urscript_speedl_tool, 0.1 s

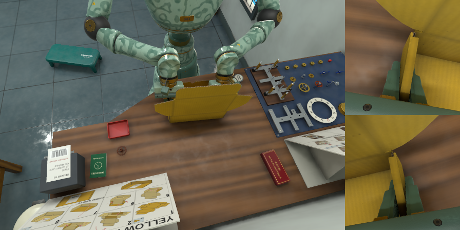R 3 719 369, 3 86 -51, -100 -3 -10, 11. L 227 732 394, 7 84 -53, -99 2 -11, 10. Base. Camera 757, 2 90 44, 100 -2 0

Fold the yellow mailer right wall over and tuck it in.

speedl(in_tool([-0.034, 0.006, 0.046, -0.04, 0.17, 0.00]), a=5) # right
rq_move(238) # right
speedl(in_tool([0.000, 0.000, 0.000, 0.00, 0.00, 0.00]), a=5) # left
rq_move(238) # left
set_base([0.000, 0.000, 0.00])
